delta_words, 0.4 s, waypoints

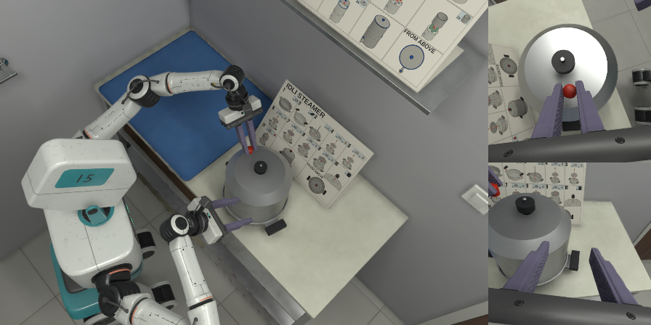R 68 1252 490, 70 57 42, 51 0 -86, 64. L 96 1247 709, 26 88 -39, -84 0 -54, 20. Base. Camera 2394, 5 88 46, 100 -6 0

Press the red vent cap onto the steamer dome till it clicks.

L right 22 up 7 near 30 ccw 10 close 20 B500500500
